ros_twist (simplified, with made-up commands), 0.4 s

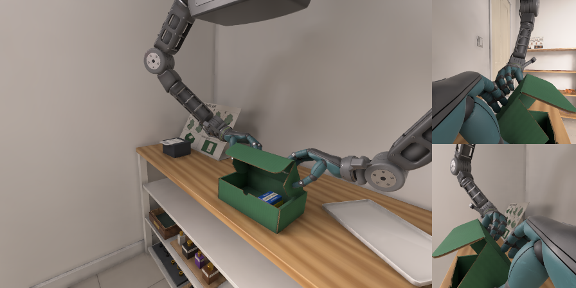R 48 -171 927, -35 65 -67, 50 74 46, 58, tips 15 10 124, 21 84 126, 4 82 125, -12 77 121. L 45 2 923, -37 -64 -67, -47 75 -46, 62, tips 15 -9 124, 24 -87 125, 6 -84 125, -10 -40 65. Base. Camera -508 -445 1185, 65 71 -29, 74 -67 3

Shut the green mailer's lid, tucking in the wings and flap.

right_twist: {linear: {x: -0.001, y: -0.067, z: 0.099}, angular: {x: -0.32, y: 0.10, z: -0.31}}
right_gripper: {position: 0.071}
right_thumb: {thumb_x: -0.002, thumb_y: -0.016, thumb_z: 0.000}
right_index: {index_x: -0.002, index_y: 0.012, index_z: 0.000}
right_middle: {middle_x: 0.000, middle_y: 0.023, middle_z: 0.000}
right_ring: {ring_x: 0.000, ring_y: 0.029, ring_z: 0.000}
left_twist: {linear: {x: -0.004, y: 0.005, z: 0.001}, angular: {x: 0.00, y: 0.00, z: 0.00}}
left_gripper: {position: 0.059}
left_thumb: {thumb_x: 0.000, thumb_y: 0.000, thumb_z: 0.000}
left_index: {index_x: 0.000, index_y: 0.000, index_z: 0.000}
left_middle: {middle_x: 0.000, middle_y: 0.000, middle_z: 0.000}
left_ring: {ring_x: 0.000, ring_y: 0.000, ring_z: 0.000}
cmd_vel: {linear: {x: 0.000, y: 0.000}, angular: {z: 0.000}}
